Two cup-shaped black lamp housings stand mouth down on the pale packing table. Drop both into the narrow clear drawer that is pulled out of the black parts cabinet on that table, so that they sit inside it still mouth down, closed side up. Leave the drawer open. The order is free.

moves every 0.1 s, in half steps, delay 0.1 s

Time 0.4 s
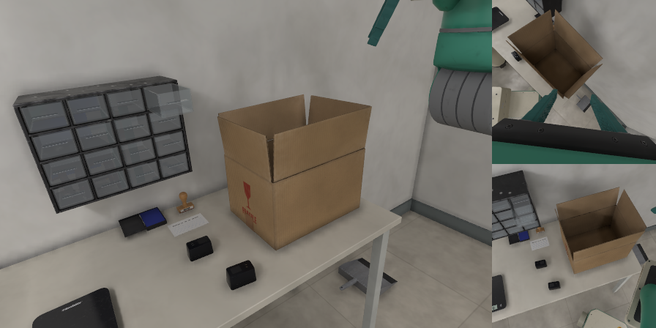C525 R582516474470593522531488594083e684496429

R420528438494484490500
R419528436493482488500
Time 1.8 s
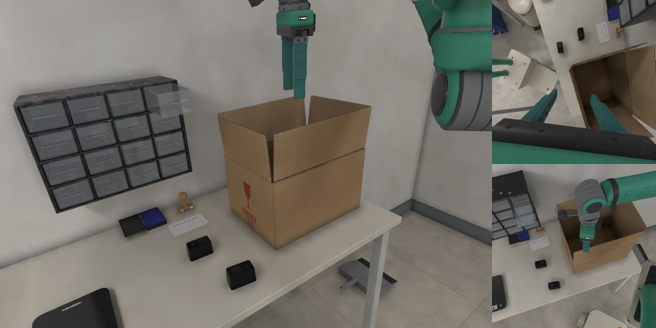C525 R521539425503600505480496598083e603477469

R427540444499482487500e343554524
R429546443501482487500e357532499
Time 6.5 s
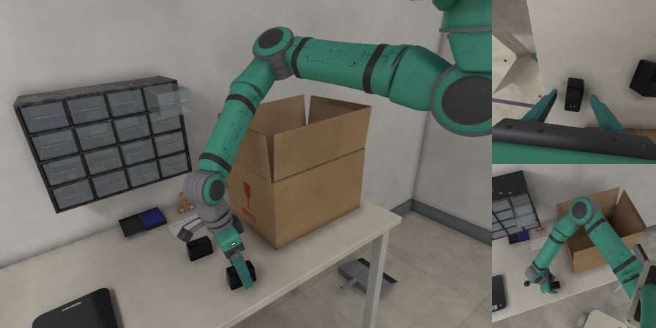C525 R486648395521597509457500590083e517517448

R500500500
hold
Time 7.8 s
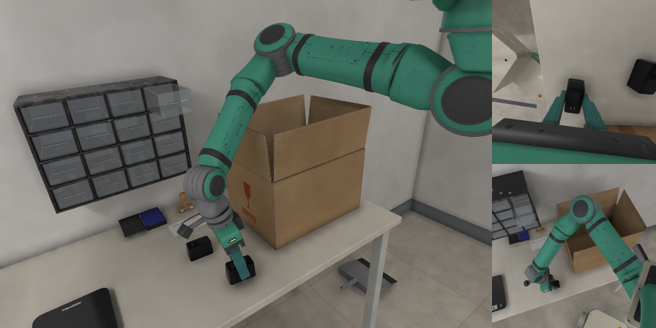C525 R486640395520598509458500591039e520510450

R502410495499532498500
R500414494499540498500
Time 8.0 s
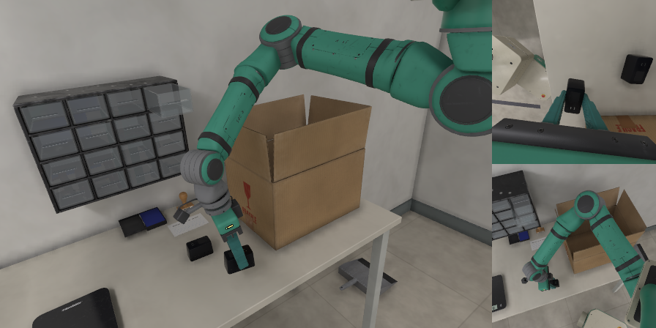C525 R486630394520598507466500594039e524506453

R499418492499544498500e531460511
R499422492499546498500e533482523
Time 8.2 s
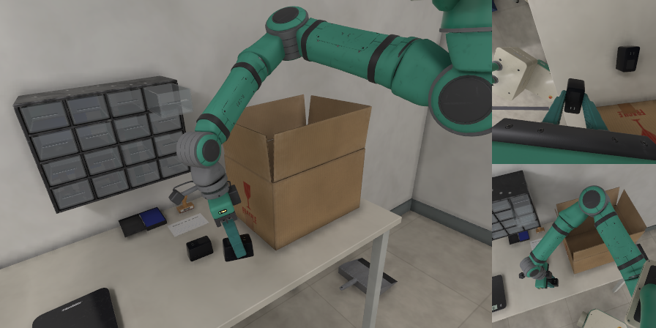C525 R486618393522598503487500599039e528501454

R498424494500546500500e535492527
R498424496500546500500e535496527
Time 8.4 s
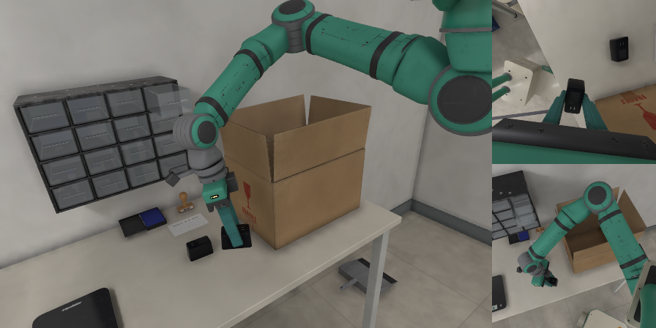C525 R486612393522598500500500600039e532500457

R497424497499546498500e533496523
R495426498499546498500e531500522
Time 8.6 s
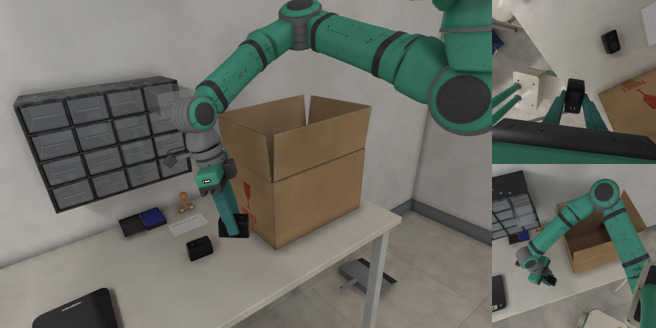C525 R486603392522598496518500598039e536499460

R493428499499544498500e527500519
R494438500500538500500e523508519
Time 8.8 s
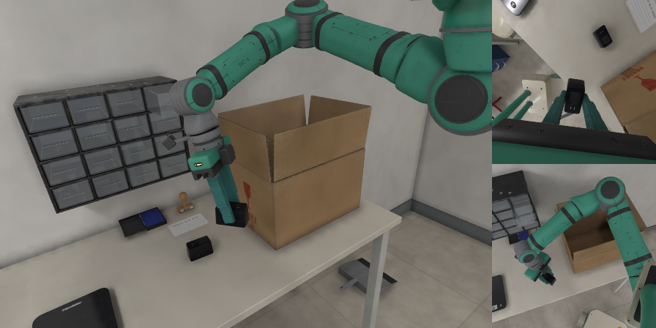C525 R485595392521598492535500594039e540499462

R496464500500522500500e512512512
hold
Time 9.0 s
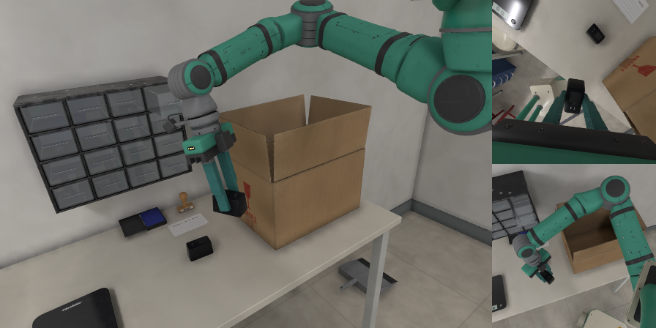C525 R484588392519598490546500589039e541500463

R500498500
R500500500500500500500
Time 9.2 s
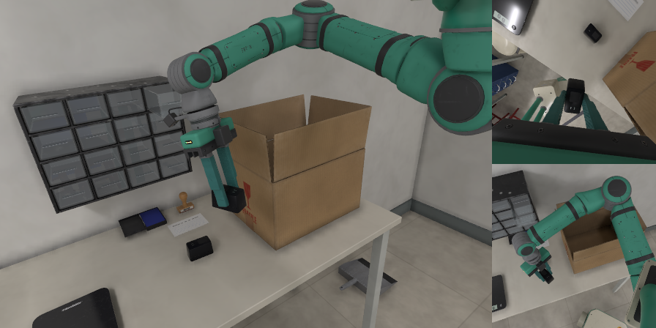C525 R484588392520597489547500588039e541500463

R500494500500504500500
R494466502500522500500
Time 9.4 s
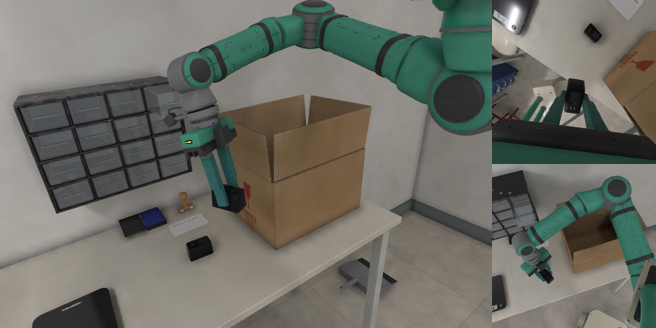C525 R484588392520597489549500587039e541500463

R489434505500540500500e525480507
R486420508500548500500e527494513
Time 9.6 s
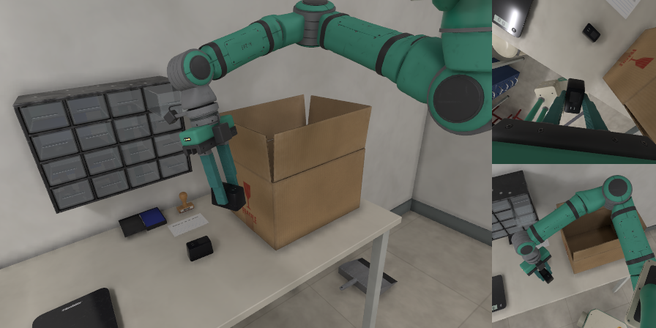C525 R483583392518598487557500582039e544497464

R485418511499550498500e524506516
R483418516499550498500e524496511
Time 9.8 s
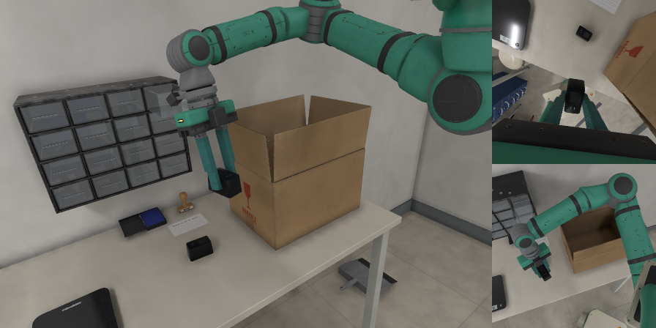C525 R482574393515598484572500569039e547498466

R482420518499550498500e521496509
R477420523500552500500e521484504
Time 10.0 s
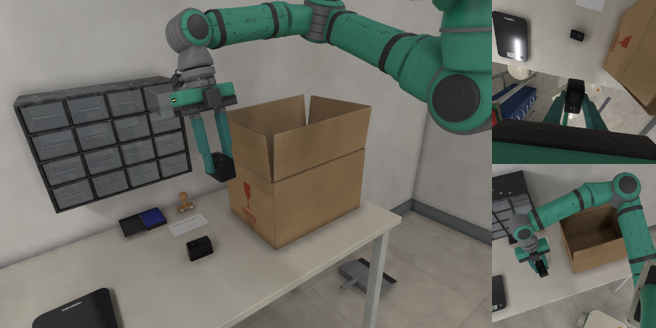C525 R480564395512597481584500554039e550497467

R475422523500552500500e519484503
R474422526500550500500e513486501
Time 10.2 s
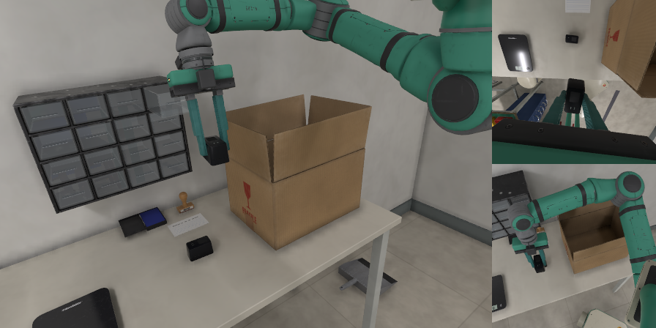C525 R477553398507597479595500531039e552495467

R472424531500550500500e514478498
R471426534500552500500e508486499
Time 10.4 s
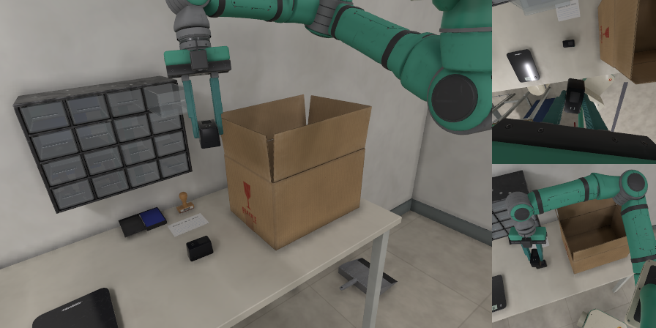C525 R474547401504597478598500517039e554492467

R468430537500552500500e507480495
R466434543500550500500e512462488
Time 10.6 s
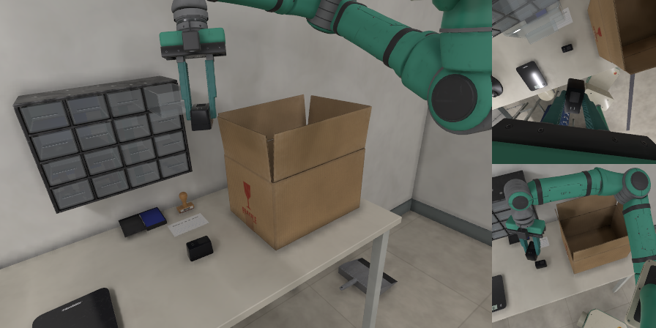C525 R471539405499597477600500497039e554491466

R465434545500550500500e504470488
R462438549500552500500e494486492
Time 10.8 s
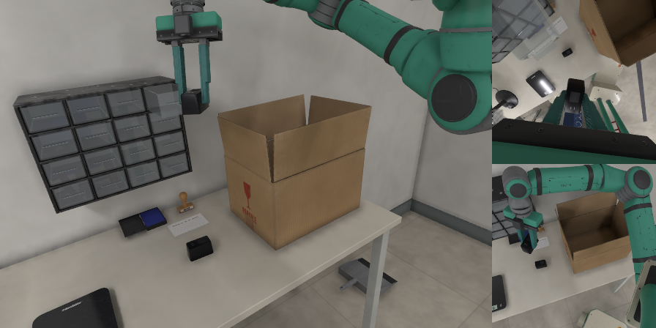C525 R467531410495597478597500478039e555487465

R457446553500552500500e495480487
R453456559503550501500e497468482
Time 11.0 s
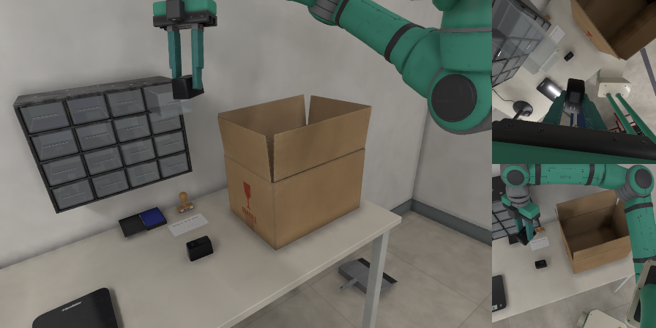C525 R462525415491597479591499458039e554485464

R450466562503550501500e494470481
R446478568501550502500
